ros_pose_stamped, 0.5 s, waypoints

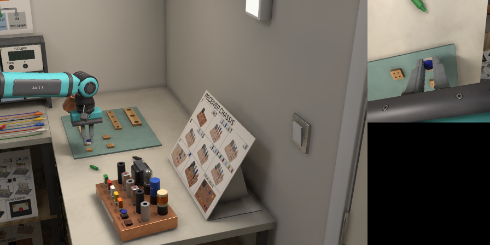R 439 -349 75, 0 0 -100, -42 91 0, 15. Base. Camera -1236 -870 948, 90 8 -42, 9 -100 0
pose: {position: {x: 0.4388, y: -0.3492, z: 0.0751}, orientation: {x: -0.217, y: 0.976, z: 0.002, w: 0.003}}
gripper: {position: 0.0149}
base: {forward: 0.0000, left: 0.0000, turn_left: 0.000}

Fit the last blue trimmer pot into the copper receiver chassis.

pose: {position: {x: 0.2435, y: -0.4091, z: 0.0903}, orientation: {x: -0.228, y: 0.974, z: 0.002, w: 0.000}}
gripper: {position: 0.0000}
